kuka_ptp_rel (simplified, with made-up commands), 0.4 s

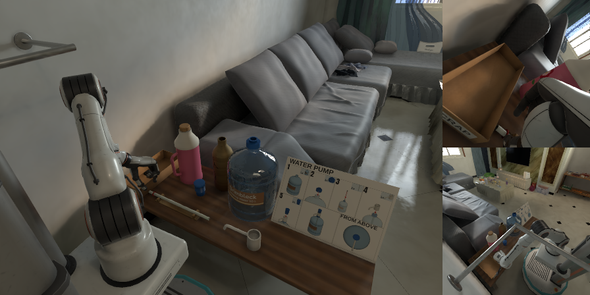R joints -53 44 107 -81 47 100, 495 362 561, -2 -23 -97, 100 -7 0, 27, tips 21 33 176, 22 100 178, 9 61 105, -14 57 94, -30 55 85. Torso joints 342. Camera -211 -470 1415, 73 42 -54, 47 -88 -5

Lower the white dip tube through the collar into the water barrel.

PTP_REL {A1 -0.42, A2 2.24, A3 -0.61, A4 -1.41, A5 -0.42, A6 2.61}
GRIP(18.6)
SET_thumb({thumb_x 0.1, thumb_y 6.2, thumb_z -0.4})
SET_index({index_x -0.3, index_y -5.3, index_z 0.1})
